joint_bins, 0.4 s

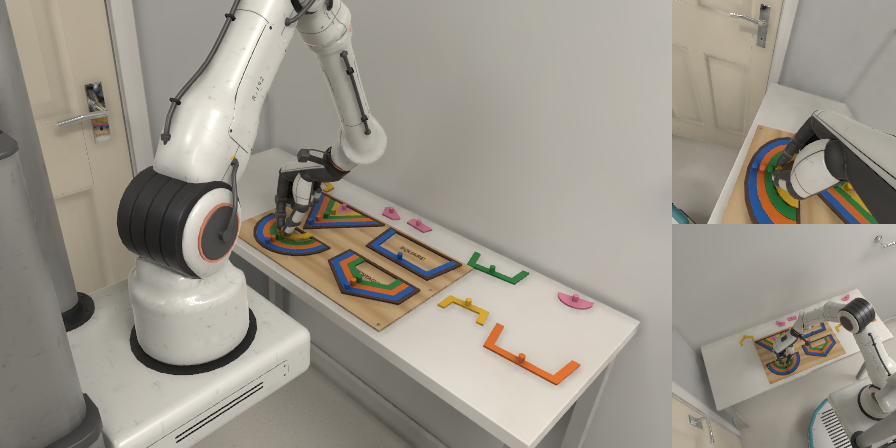R joints -16 36 110 47 56 -120, 471 295 41, -30 8 -95, 21 98 1, 0, tips 22 52 177, 23 80 178, 9 63 94, -14 59 84, -31 58 76. Torso joints 551. Base. Camera -235 -553 690, 62 60 -51, 71 -70 3

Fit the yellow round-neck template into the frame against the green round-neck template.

127 128 128 125 128 124 0 128 128 128 128 128 128 128 128 128 128 128 128 128 128 128 128 128 128 128
